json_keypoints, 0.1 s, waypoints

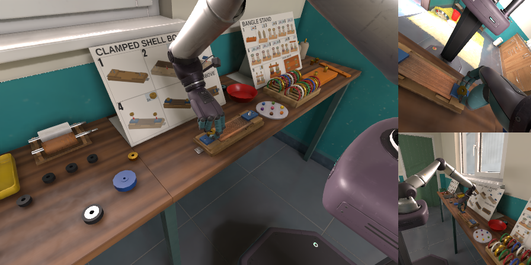R 469 118 54, 0 0 -100, -100 1 0, 18, tips 14 30 124, 24 65 125, 7 63 125, -10 43 56, -22 42 50. Base. Camera 125 452 446, 59 -50 -64, -63 -77 2
{"arm": {"points": [468.8, 118.1, 174.5, 487.6, 117.6, 54.4, 449.5, 118.1, 54.5], "thumb": [14.5, 30.5, 123.9], "index": [24.1, 64.5, 124.8], "middle": [6.6, 62.7, 124.7], "ring": [-10.0, 43.0, 55.7], "little": [-22.4, 41.5, 50.5]}, "base": [0.0, 0.0, 0.000]}

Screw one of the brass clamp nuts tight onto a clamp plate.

{"arm": {"points": [468.8, 118.2, 172.4, 480.3, 117.5, 52.4, 456.7, 117.9, 52.4], "thumb": [17.3, 42.5, 119.9], "index": [23.1, 58.5, 122.7], "middle": [6.6, 57.8, 122.7], "ring": [-10.4, 42.7, 55.9], "little": [-22.1, 41.5, 50.4]}, "base": [-0.4, 0.1, 0.000]}
